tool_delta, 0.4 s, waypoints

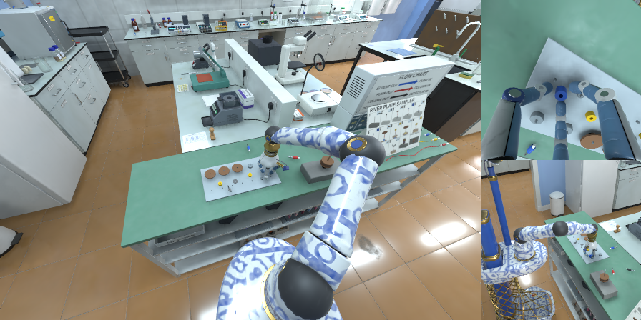R 135 706 553, 0 100 0, -96 0 -28, 31, tips 0 -24 146, 21 12 147, -21 12 147. Base. Camera 732, 0 74 67, 100 0 0

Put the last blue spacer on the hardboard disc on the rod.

R500500500500500500490t500505500i495498500m504498500 B500500500
